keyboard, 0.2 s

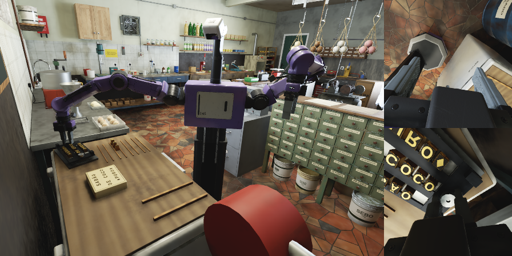R -680 500 1038, 0 100 0, -99 0 -13, 24. L 400 224 791, 0 100 -1, -57 -1 -82, 94. Base. Camera 562, 1 36 93, 100 -3 0

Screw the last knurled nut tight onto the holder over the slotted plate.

R> e24 x24
